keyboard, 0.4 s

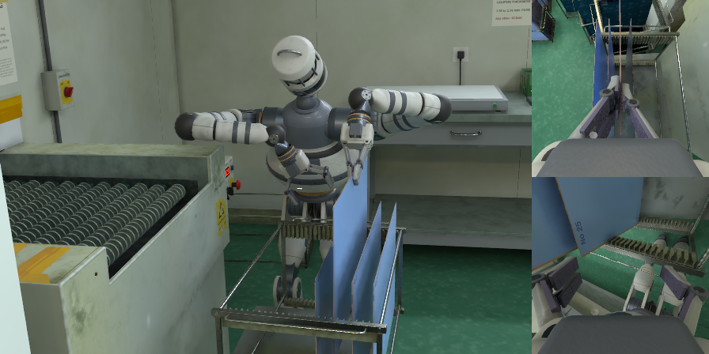R 129 639 1960, 52 85 3, -83 50 23, 120. L 211 494 1650, -17 79 -59, -96 -1 27, 1. Camera 686, -1 28 96, 100 4 0

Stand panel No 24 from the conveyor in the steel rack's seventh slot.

L> a1 f87 s1 x1
